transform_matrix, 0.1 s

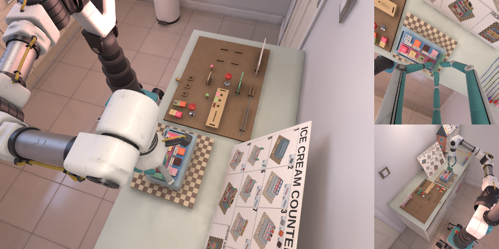R 533 -479 1013, 0 4 -100, 5 -100 -4, 24, tips 0 -19 200, 16 9 200, -16 9 200. Base. Camera 695 -618 1615, -22 43 -88, 92 39 -4
matrix: 0.998 0.055 0.003 0.533 0.055 -0.998 0.044 -0.479 0.006 -0.044 -0.999 1.013; gripper: 0.024; thumb: 0.000 -0.019 0.200; index: 0.016 0.009 0.200; middle: -0.016 0.009 0.200
base: 0.000 0.000 0.000

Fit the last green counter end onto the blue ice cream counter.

matrix: 0.998 -0.061 -0.001 0.543 -0.061 -0.997 0.041 -0.435 -0.003 -0.040 -0.999 1.034; index: 0.015 0.009 0.200; middle: -0.017 0.009 0.200
